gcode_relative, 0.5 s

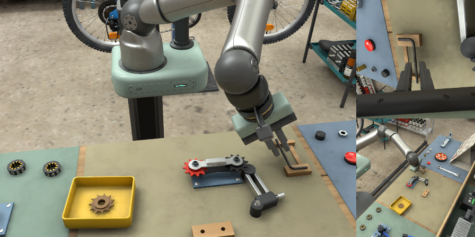R 607 262 913, 0 50 -86, 0 -86 -50, 13. Base. Camera 1128 -21 1426, -78 10 -62, 13 99 -1

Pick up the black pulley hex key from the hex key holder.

G91 G1 X0.4 Y6.7 Z-12.0
